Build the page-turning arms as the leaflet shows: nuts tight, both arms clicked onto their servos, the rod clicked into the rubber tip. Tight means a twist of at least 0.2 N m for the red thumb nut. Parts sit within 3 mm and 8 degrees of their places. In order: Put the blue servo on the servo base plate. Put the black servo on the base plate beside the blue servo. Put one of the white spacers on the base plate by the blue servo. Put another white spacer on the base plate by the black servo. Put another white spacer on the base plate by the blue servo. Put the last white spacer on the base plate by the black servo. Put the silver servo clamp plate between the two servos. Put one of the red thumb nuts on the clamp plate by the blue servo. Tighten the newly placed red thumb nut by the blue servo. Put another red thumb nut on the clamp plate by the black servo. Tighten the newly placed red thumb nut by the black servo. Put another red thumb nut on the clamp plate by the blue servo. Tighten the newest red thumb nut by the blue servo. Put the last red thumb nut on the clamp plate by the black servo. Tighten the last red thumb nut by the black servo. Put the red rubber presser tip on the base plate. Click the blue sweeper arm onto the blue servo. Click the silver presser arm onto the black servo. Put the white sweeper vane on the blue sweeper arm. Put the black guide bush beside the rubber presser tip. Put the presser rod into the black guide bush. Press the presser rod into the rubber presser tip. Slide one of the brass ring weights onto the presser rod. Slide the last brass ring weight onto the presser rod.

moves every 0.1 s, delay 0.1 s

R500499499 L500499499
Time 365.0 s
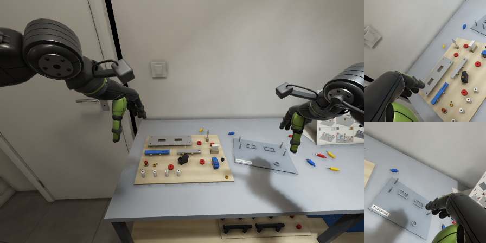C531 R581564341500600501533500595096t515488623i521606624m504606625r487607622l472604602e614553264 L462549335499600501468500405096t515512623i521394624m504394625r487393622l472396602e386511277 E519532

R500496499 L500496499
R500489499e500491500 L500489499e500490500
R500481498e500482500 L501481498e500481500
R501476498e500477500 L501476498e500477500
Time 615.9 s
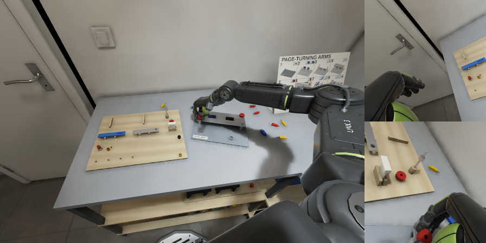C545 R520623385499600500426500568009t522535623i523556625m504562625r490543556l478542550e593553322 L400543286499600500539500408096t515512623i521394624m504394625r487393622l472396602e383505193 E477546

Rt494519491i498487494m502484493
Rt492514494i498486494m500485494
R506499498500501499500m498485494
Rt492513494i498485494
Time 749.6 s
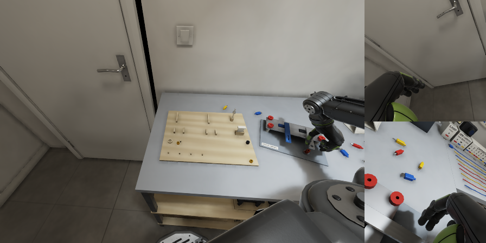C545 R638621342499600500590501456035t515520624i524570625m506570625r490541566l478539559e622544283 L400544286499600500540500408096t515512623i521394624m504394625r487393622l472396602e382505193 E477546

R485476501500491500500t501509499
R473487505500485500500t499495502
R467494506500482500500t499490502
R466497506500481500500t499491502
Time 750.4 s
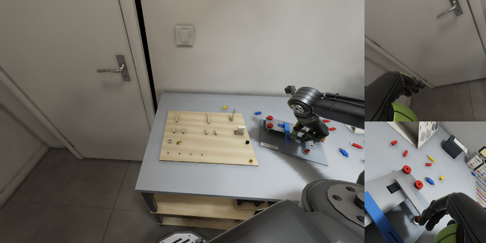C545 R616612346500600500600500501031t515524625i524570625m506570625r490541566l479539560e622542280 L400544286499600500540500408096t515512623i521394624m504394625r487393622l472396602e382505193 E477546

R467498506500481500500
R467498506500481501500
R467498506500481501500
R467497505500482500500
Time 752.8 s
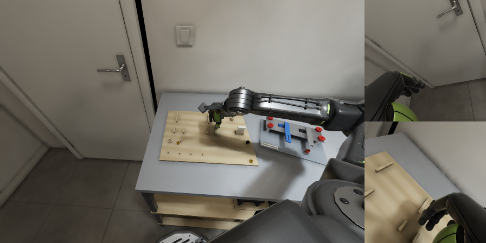C545 R532608361501600500485500599031t515524625i524570625m506570625r490541566l479539560e607554309 L400544286499600500540500408096t515512623i521394624m504394625r487393622l472396602e382505193 E477546

R500499499
hold
hold
hold
hold
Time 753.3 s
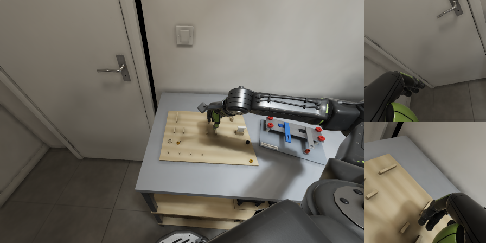C545 R531608361500600500484500599031t515524625i524570625m506570625r490541566l479539560e607554309 L400544286499600500539500408096t515512623i521394624m504394625r487393622l472396602e382505193 E477546

R501500499
hold
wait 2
B499497497
B495488489
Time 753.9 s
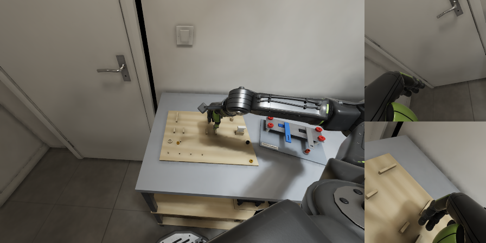C545 R531609361500600500484500599031t515524625i524570625m506570625r490541566l479539560e607554309 L400544286499600500539500408096t515512623i521394624m504394625r487393622l472396602e382505193 E477546

B490475477
B485462466
B481453458
B478448454
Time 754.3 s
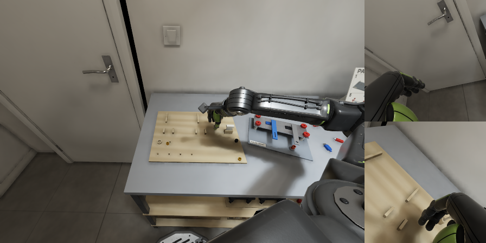C545 R533608361500600500484500599031t515524625i524570625m506570625r490541566l479539560e614554307 L401544286500600500539500408096t515512623i521394624m504394625r487393622l472396602e387505195 E477546

B477446452
B478449454
B481455459
B485464467
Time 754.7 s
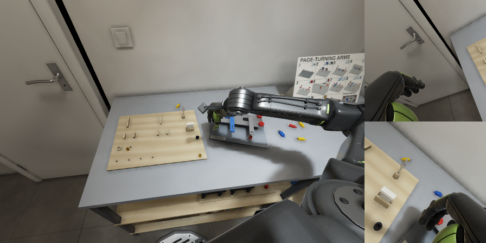C545 R531609361499600500484500599031t515524625i524570625m506570625r490541566l479539560e606554308 L400543286499600500539500408096t515512623i521394624m504394625r487393622l472396602e381506192 E477546

B490476477
B495489489
B499493494
B499485489
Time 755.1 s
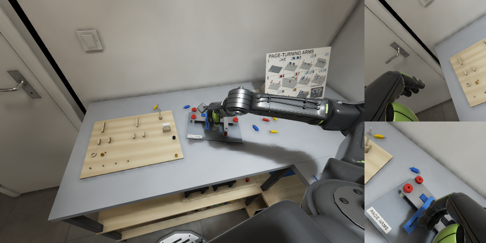C545 R530609361499600500484500599031t515524625i524570625m506570625r490541566l479539560e604555309 L399543286499600500540500408096t515512623i521394624m504394625r487393622l472396602e379506192 E477546

B497472479
R509502502 B495461469
R511502501500500501500 B494452462
B493446458
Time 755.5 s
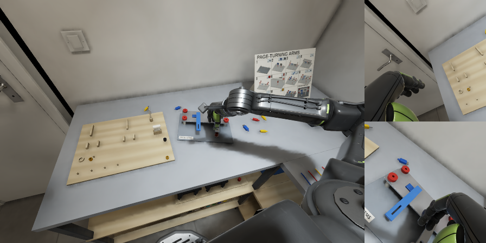C545 R533608361501600500484500599031t515524625i524570625m506570625r490541566l479539560e610554309 L401544287500600500539500408096t515512623i521394624m504394625r487393622l472396602e385505194 E477546

B493444457
B493447459
B494452462
B495460468
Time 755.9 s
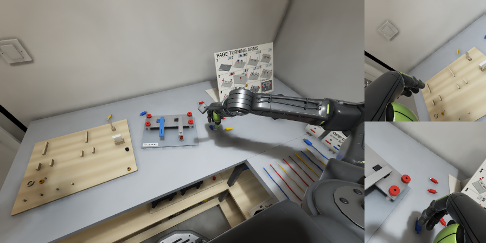C545 R531609361500600500484500599031t515524625i524570625m506570625r490541566l479539560e606554308 L400543286499600500539500408096t515512623i521394624m504394625r487393622l472396602e381505192 E477546

B497469476
B498481485
hold
hold
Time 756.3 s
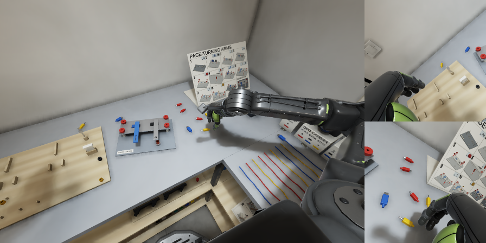C545 R530609361500600500484500599031t515524625i524570625m506570625r490541566l479539560e605554308 L399543286499600500540500408096t515512623i521394624m504394625r487393622l472396602e380506192 E477546

hold
R500499500
hold
hold
